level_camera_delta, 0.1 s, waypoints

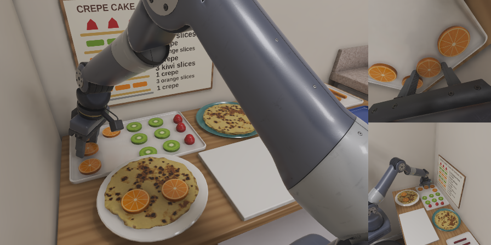R -274 412 530, -33 94 8, -24 0 -97, 54. Base. Camera 437, 0 53 85, 100 1 0

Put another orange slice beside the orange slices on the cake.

R500464500500500500496 B500500500
